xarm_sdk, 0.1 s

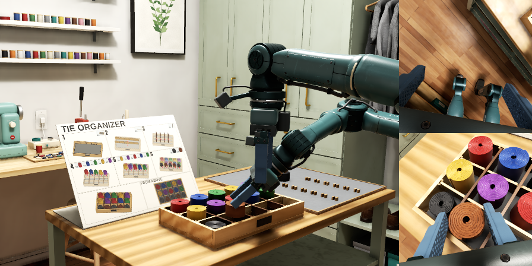R 625 -71 95, 70 13 -71, 19 -98 1, 51. L 533 183 241, 0 0 -100, 0 -100 0, 110. Base. Camera 457 1022 443, 23 -96 -16, -97 -24 2
right.set_servo_cartesian([625.0, -70.5, 95.4, 179.4, -45.0, 11.2])
right.set_gripper_position(392)
left.set_servo_cartesian([533.2, 182.6, 241.5, -180.0, -0.1, 0.1])
left.set_gripper_position(850)
base.move(0.0, 0.0, 0.0)

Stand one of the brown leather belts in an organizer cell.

right.set_servo_cartesian([625.1, -71.5, 88.4, 179.4, -45.0, 11.2])
right.set_gripper_position(354)
base.move(0.2, 0.0, 0.0)
